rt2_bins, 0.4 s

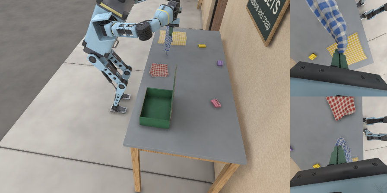R 536 -141 247, 0 1 -100, -100 2 0, 2. L 547 91 256, 0 0 -100, -74 68 0, 2. Base. Camera 554 -1558 973, -11 69 -71, 99 15 0

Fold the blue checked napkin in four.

0 131 123 157 128 128 128 248 130 126 152 127 128 141 253 128 128 128
